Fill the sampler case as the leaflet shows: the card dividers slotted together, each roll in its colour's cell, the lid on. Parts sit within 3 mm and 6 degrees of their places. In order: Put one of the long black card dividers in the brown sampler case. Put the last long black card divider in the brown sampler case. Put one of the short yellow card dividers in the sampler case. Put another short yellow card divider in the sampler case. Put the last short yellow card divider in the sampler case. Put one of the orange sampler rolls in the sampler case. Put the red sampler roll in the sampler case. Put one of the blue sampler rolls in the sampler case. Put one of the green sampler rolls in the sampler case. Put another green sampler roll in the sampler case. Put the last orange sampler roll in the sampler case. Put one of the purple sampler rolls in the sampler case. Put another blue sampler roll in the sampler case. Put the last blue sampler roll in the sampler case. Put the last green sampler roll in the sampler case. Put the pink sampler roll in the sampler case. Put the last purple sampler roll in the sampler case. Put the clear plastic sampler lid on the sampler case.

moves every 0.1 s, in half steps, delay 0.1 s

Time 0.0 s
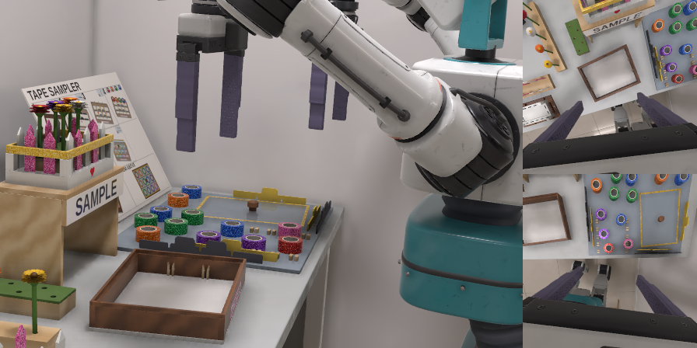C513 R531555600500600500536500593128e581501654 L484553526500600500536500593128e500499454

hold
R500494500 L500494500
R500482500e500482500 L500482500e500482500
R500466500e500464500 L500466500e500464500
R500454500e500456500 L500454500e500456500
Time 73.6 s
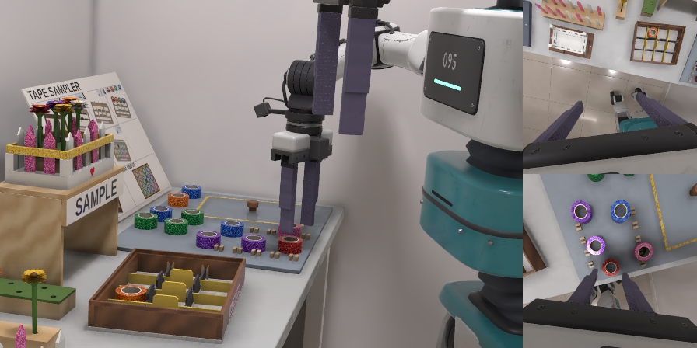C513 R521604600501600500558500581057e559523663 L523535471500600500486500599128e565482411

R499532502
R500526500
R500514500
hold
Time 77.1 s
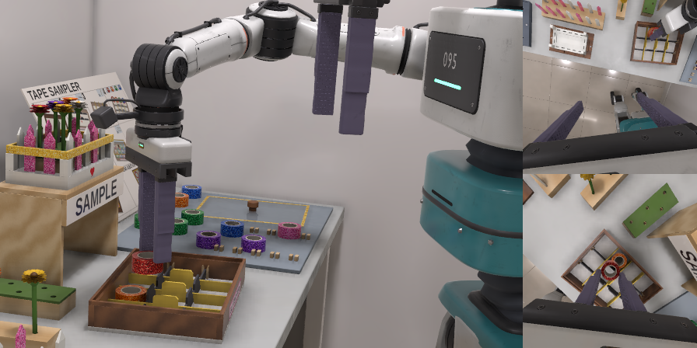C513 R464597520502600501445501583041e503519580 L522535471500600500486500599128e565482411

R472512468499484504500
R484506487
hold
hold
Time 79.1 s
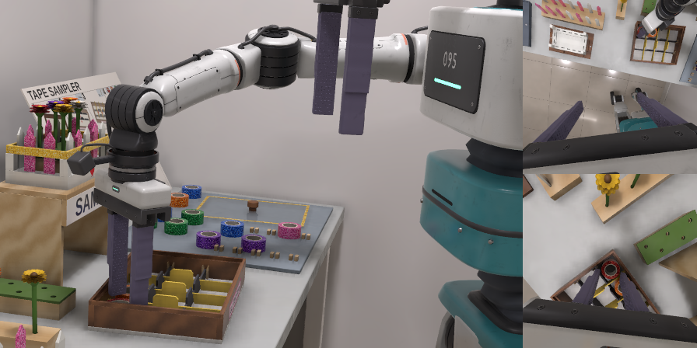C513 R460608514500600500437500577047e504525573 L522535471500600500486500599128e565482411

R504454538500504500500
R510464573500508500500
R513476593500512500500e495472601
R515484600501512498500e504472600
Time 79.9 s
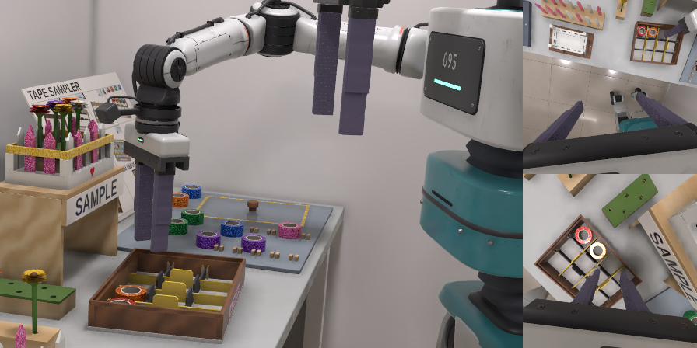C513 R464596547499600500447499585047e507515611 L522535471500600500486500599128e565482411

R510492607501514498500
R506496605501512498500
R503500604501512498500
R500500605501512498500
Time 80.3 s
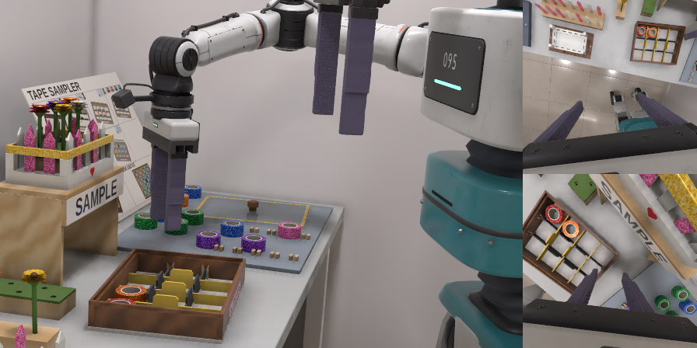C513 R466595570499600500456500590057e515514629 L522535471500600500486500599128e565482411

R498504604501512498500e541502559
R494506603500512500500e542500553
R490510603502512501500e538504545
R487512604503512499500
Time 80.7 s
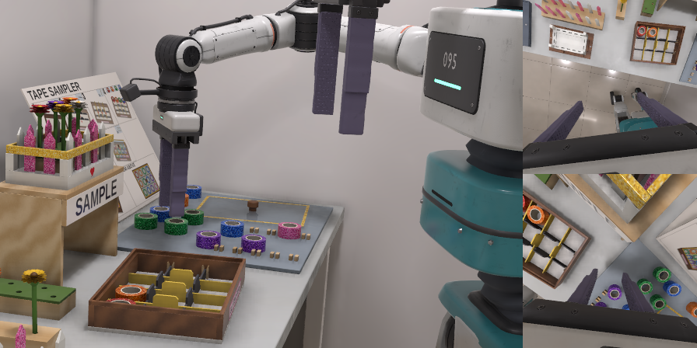C513 R465596593499600499465500594057e524515641 L523535471500600500486500599128e565482411

R485514604501514498500
R484516603500514500500
R482518602502512501500
R481516600502512501500
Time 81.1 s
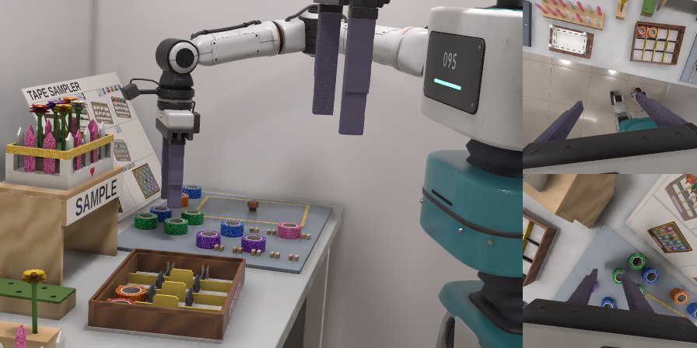C513 R462599616500600500474500597057e530518647 L522535471500600500486500599128e565482411

R482516596502512501500e510504508
R485514589502510501500e507500505
R488510568502508501500
R491508546
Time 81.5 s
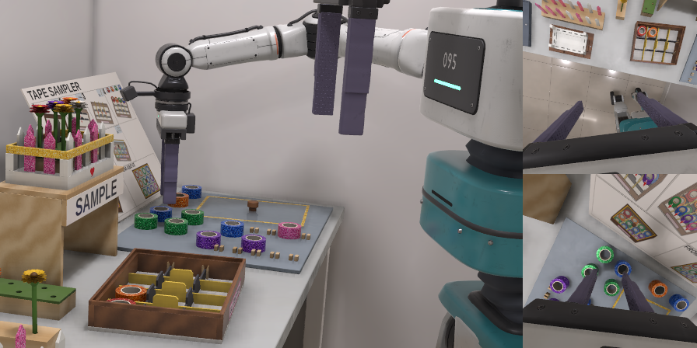C513 R459602636500600500482500598057e531519648 L522535471500600500486500599128e565482411

R494504521500502500500
hold
hold
hold
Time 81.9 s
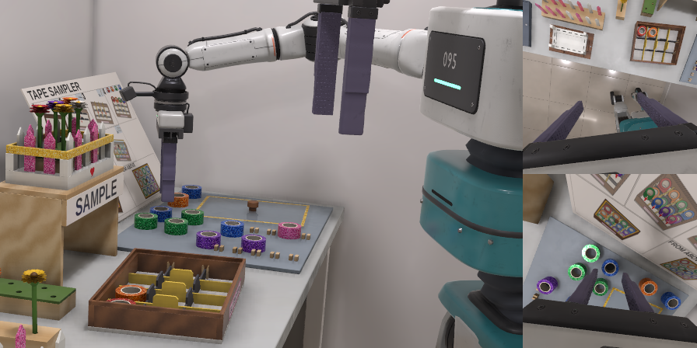C513 R458603640500600500483500599057e531520648 L522535471500600500486500599128e565482411

R500500500
hold
R500508500
R502522501
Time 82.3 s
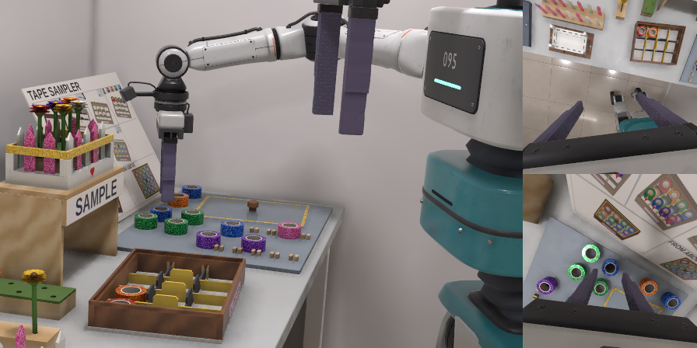C513 R458604640500600500484500599057e531520648 L522535471500600500486500599128e565482411

R502530501
R502530501
R500520500
R500510500
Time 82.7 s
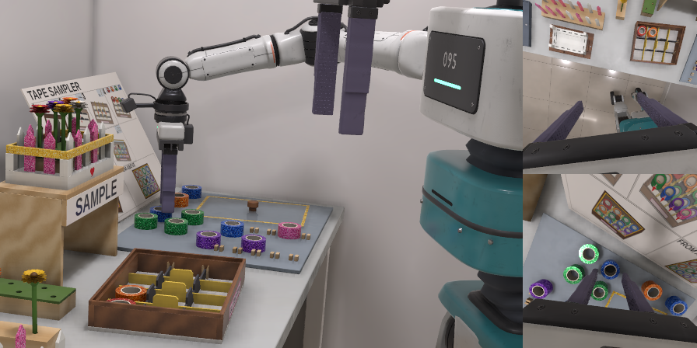C513 R458610640500600500483500599057e530522647 L522535471500600500486500599128e565482411

hold
hold
R500498500501500503480
hold
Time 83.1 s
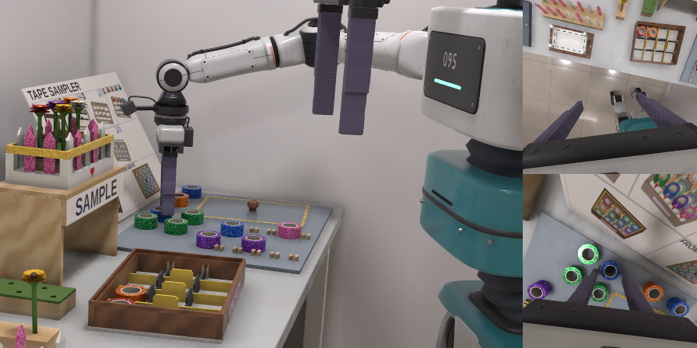C513 R458610640500600500483499599057e530522647 L522535471500600500486500599128e565482411

R500500500
hold
hold
hold
R500488500498500499494
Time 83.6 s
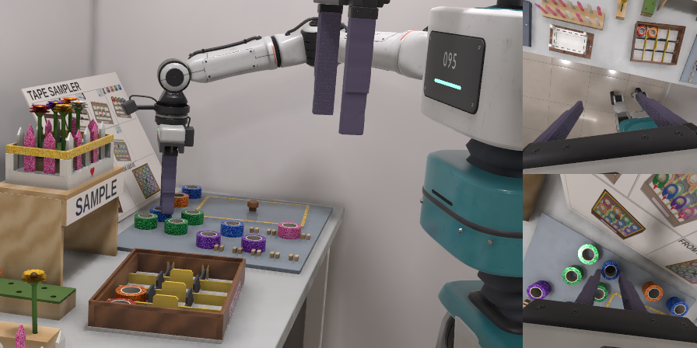C513 R458610640499600501483499599042e531522648 L522535471500600500486500599128e565482411

R500464500
R504444489500504500500
R509438471501510498500
R517448446501518498500
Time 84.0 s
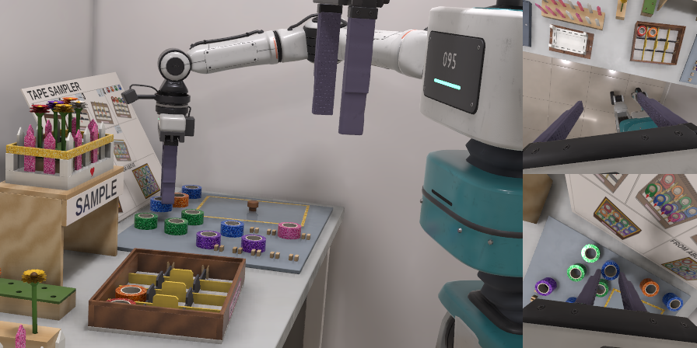C513 R459601639499600500486500599041e532519649 L522535471500600500486500599128e565482411

R525470420500528500500e502478501
R529484404500534500500
R529488398498536499500
R527490397498536499500
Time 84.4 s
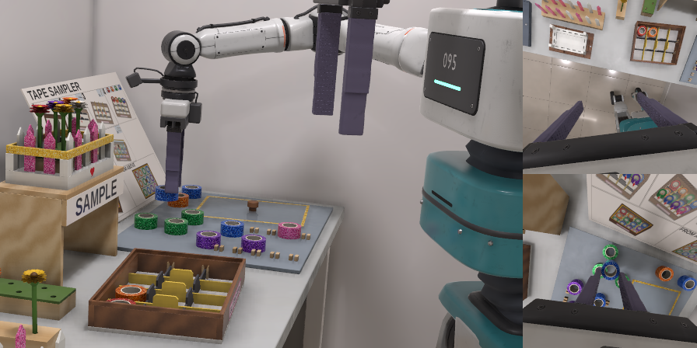C513 R464595621499600501507499600041e533516649 L522535471500600500486500599128e565482411

R523494397498536499500
R517498395498536499500
R510502392498536499500e456490457
R503506394498538499500e453488450
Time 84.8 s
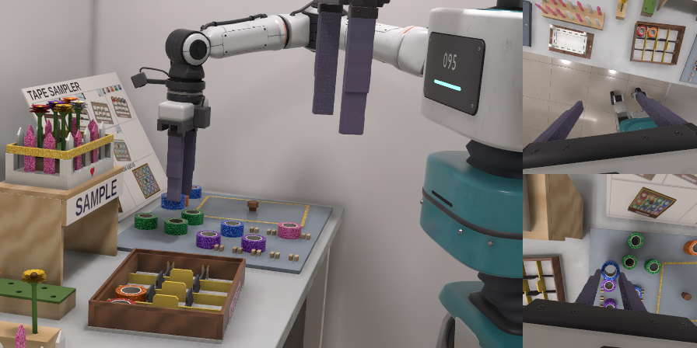C513 R468593598499600501534499594041e525514642 L523535471500600500486500599128e565482411

R497510396498538499500e452492443
R491512396498536499500e452498436
R487514394498534499500e450500425
R484516397497534501500
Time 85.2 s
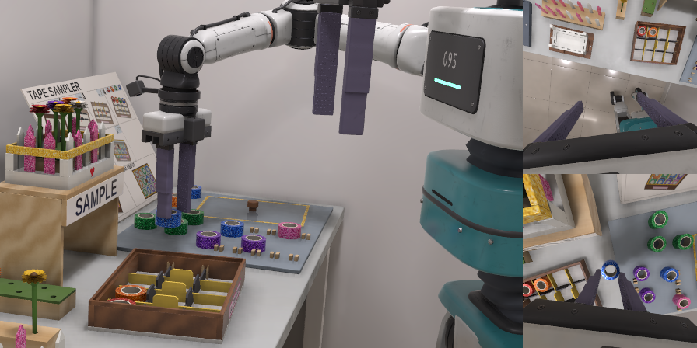C513 R467596575500600501559499581041e514513627 L522535471500600500486500599128e565482411

R484516404499534502500
R486514420499528502500
R490510443499520502500
R495504468497510501500
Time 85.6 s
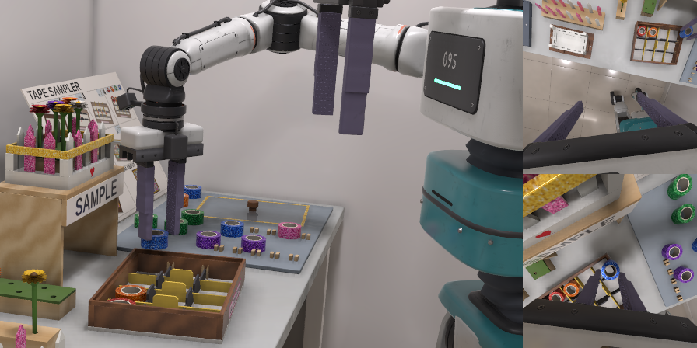C513 R464599556500600501575499566041e507515613 L522535471500600500486500599128e565482411

R498500489
hold
R500500500500500500500
hold
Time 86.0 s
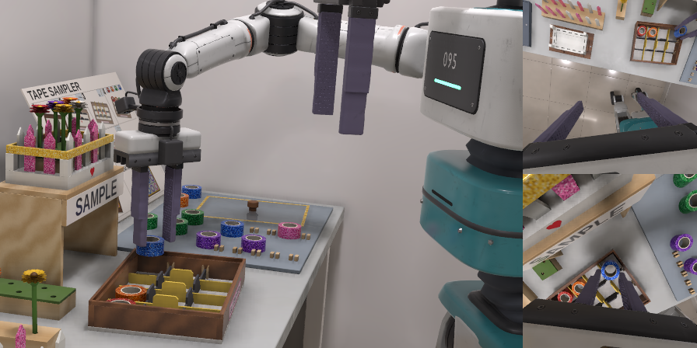C513 R463599553500600500577500564041e507515612 L522535471500600500486500599128e565482411

hold
R500516500
R502530501
R502536501e497508492
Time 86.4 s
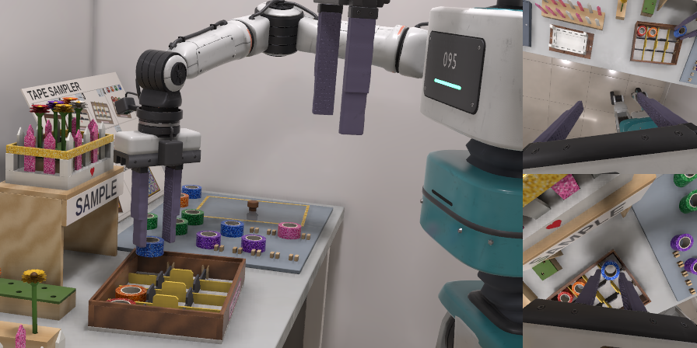C513 R463602553500600500577500563041e507517611 L523535471500600500486500599128e565482411

R500532500e497508492 Le504494501
R498524499
R500520500500500500510
R500512500500500500505
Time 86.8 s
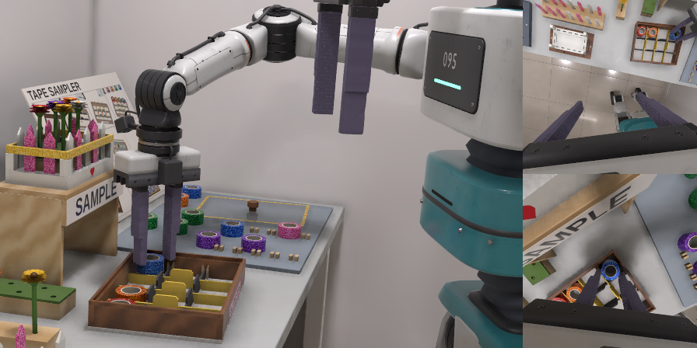C513 R463608553500600500577500563041e506519610 L523535471500600500486500599128e566481411

hold
hold
hold
hold
